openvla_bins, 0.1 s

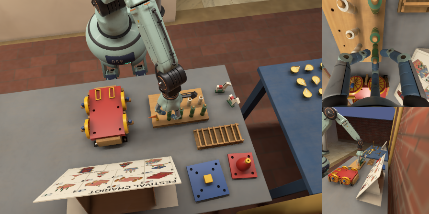R 35 20 972, 1 45 89, -36 83 -42, 28, tips 0 -22 147, 19 11 147, -19 11 147. Base. Camera 968, -1 -46 -89

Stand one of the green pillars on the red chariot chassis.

128 128 128 128 128 128 33 128 128 128 128 128 128 128 128 128 128 128 128
